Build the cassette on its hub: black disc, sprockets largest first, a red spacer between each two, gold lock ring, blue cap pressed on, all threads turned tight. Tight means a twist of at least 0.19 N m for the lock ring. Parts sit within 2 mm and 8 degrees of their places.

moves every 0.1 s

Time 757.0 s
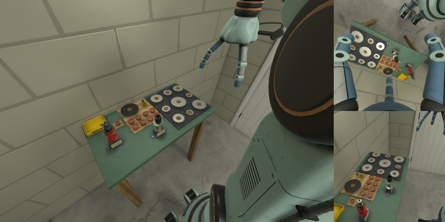C545 R551550348500600500418500443142t500418647i571541647m429541647e534506266

hold
B501498500
B505493500
B511487500
B516481500
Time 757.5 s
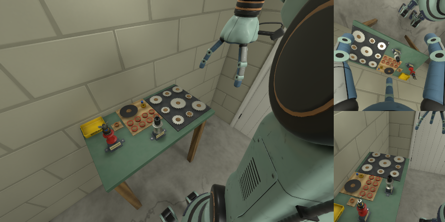C545 R551550349500600500418500443142t500418647i571541647m429541647e534506265

B520475500
B523471500
B525468500
B527466500
B527466500
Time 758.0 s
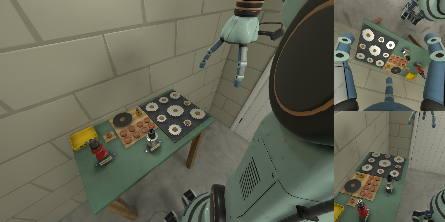C545 R551550348500600500418500443142t500418647i571541647m429541647e534506263

B526467500
B524470499
B520474499
B517479500
B512485500
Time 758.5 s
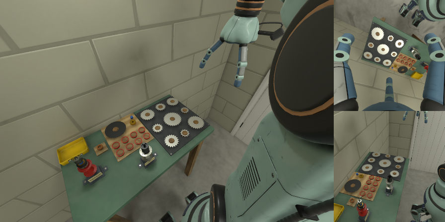C545 R551550348500600500418500443142t500418647i571541647m429541647e534506264

B507491500
hold
hold
hold
hold
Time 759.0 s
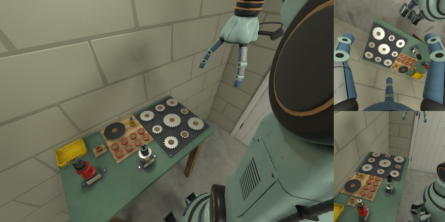C545 R551550348500600500418500443142t500418647i571541647m429541647e534506266

hold
hold
hold
hold
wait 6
R488504495500498500500t500505500i496498500m504498500
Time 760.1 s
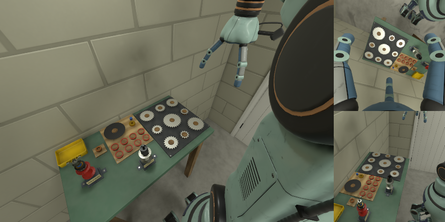C545 R550550348500600500418500442142t500418647i571541647m429541647e534506266

R475509489500495500500
R466517485500493500500t500504500i496498500m504498500
R461524483500492500500t500503500i497498500m503498500
R469521487500494501500t500503500i497498500m503498500
R487509494500497501500t500503500
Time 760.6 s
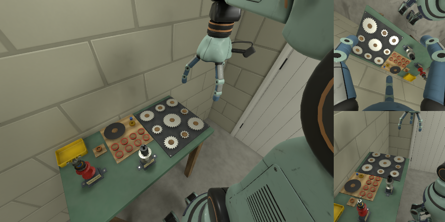C545 R534560341500600500425500433132t500426647i564537647m436537647e535506256

Rt500507501i490494502m510494502
R500500500t500501500i500500499m500500499
Rt500508502i488493502m512493502
Rt500497499i504502499m496502499
Rt500497499
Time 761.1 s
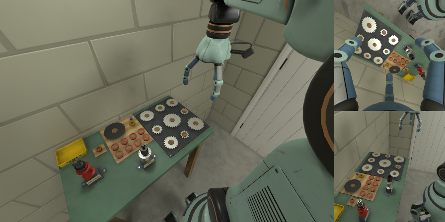C545 R534560341500600500426500433120t500430648i558533648m442533648e535506255

Ri507504498m493504498
hold
hold
hold
R495512502500498500500
R488525504500495500500
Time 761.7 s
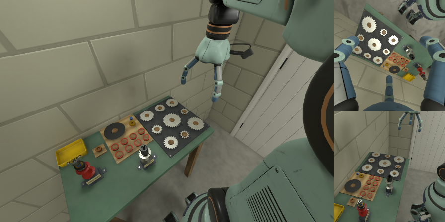C545 R533562341500600500427500432130t500427647i563536646m437536646e535506255

R481534503500493500500
R475538500500491500500
R470538495500490500500
R466535491500491501500
R463533487501491501500
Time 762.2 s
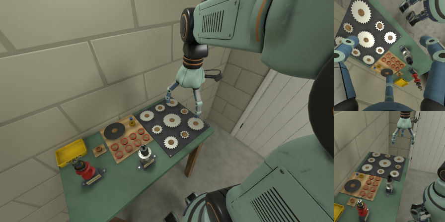C545 R518582340501600499439500421130t500427647i563536646m437536646e538506258

R463530484500491500500
R462527482500491501500
R461526481500490501500
R462526479500490501500
R462525478500491501500
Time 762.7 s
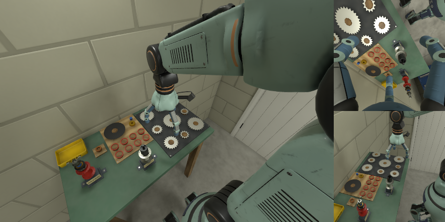C545 R497597331501600500454501411130t500427647i563536646m437536646e540506261

R462525477500491501500
R464526477500491501500
R469525479499491501500
R473523482499492501500
R479520486500493501500
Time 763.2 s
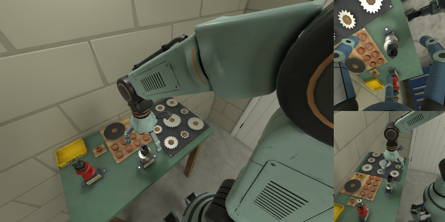C545 R479611319501600500470500405130t500427647i563536646m437536646e535507269

R485517490500494501500
R492509495
hold
hold
hold
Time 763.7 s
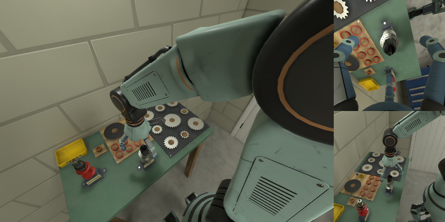C545 R475616317500600500475500403130t500427647i563536646m437536646e533507271

R494490505500501500500
R486482512500503500500
R475488522500505500500
R466500530500506500500
R462510533500506500500
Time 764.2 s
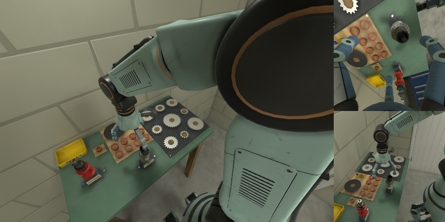C545 R465611326500600500469500405130t500427647i563536646m437536646e525510278

R463515533500505500500
R464519532500506500500
R464521532501506501500
R464523531501506501500
R465525530501506501500
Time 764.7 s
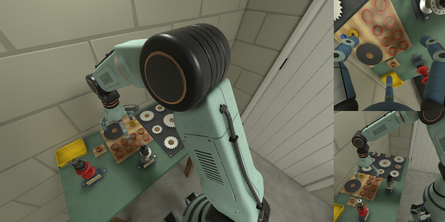C545 R445621343501600499458500409130t500427647i563536646m437536646e505522294

R467528530501506501500
R468530529500506501500
R470532527500506501500
R472533525501506501500
R478531519501505500500
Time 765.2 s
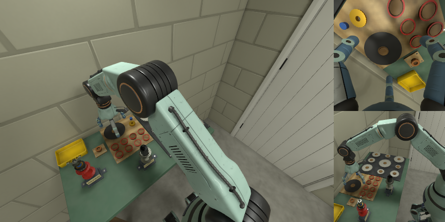C545 R428638359500600499448500414130t500427647i563536646m437536646e489542308

R485529513501504500500
R491524508
R496518504501502501500
R499510501
hold
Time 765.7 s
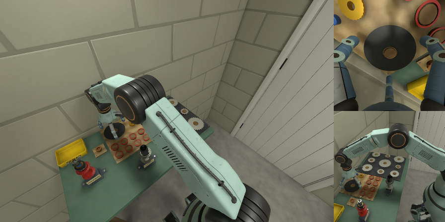C545 R423649363500600500444500417130t500427647i563536646m437536646e483551312

hold
hold
R499504500
R498508500
R499509500
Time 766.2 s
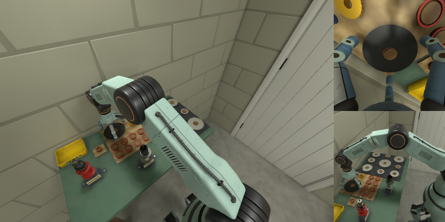C545 R422651363500600500444500417130t500427647i563536646m437536646e483552312

R500508500
R501507500
R500505500
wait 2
R500500500
hold
Rt500506500i495497500m505497500
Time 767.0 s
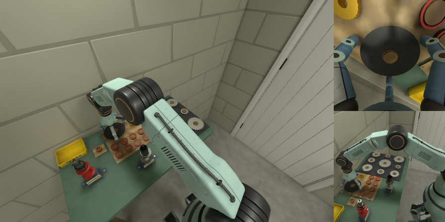C545 R422654363500600500444500417130t500427647i563536646m437536646e482554313

hold
Rt500502500i499499500m501500500
Rt500503501i495497502m505497502
hold
Ri495497501m505497501
R500499500t500503500
R500493500
R502485498
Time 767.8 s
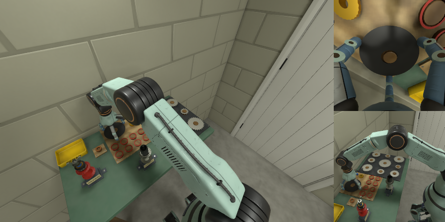C545 R423653363500600500444500417120t500432647i559533647m441534647e483553312

R507477494500499500500
R513472489499498500500
R520467483499497500500
R525464479500497500500
R528464476500498500500
